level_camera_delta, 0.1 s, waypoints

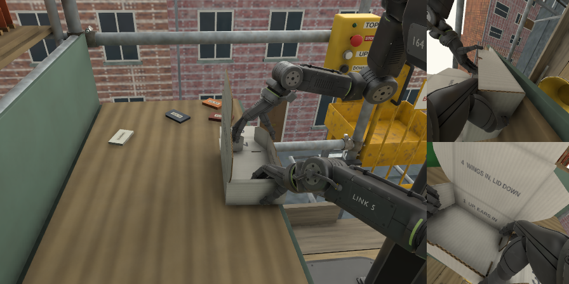R 128 482 742, 8 97 -25, -100 7 -5, 81, tips 13 -13 101, 17 92 102, 5 96 102, -12 93 101, -23 88 85. L 126 520 546, -53 85 1, 11 7 -99, 19, tips 12 -20 105, 18 -52 105, 4 -52 105, -10 -51 102, -23 -48 92. Base. Camera 559, 1 56 83, 100 -1 0

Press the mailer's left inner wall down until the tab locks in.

R500501500499500500500t500500500i500499500m498497500r502496501l500500501 L498499495500503500490t502489498i500504499m500501500r500503500l500501500 B500500500
